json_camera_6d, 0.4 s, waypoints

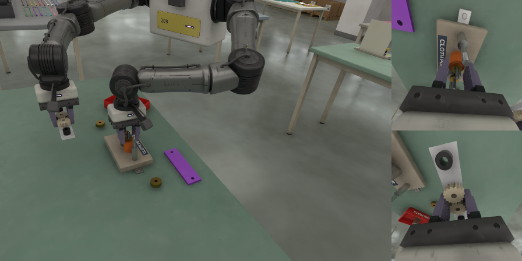R -378 -33 746, -10 83 56, -86 22 -47, 32. L -200 16 781, -9 83 55, -86 22 -47, 33. Base. Camera 539, 9 -83 -55
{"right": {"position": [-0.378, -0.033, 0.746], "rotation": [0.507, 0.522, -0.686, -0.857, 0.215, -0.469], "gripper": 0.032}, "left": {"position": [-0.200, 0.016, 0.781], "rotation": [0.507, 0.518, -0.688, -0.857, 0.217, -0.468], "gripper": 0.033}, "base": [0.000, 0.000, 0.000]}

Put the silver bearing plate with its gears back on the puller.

{"right": {"position": [-0.377, -0.033, 0.746], "rotation": [0.507, 0.521, -0.686, -0.857, 0.215, -0.469], "gripper": 0.000}, "left": {"position": [-0.195, -0.014, 0.760], "rotation": [0.508, 0.519, -0.687, -0.856, 0.218, -0.468], "gripper": 0.033}, "base": [0.000, 0.000, 0.000]}
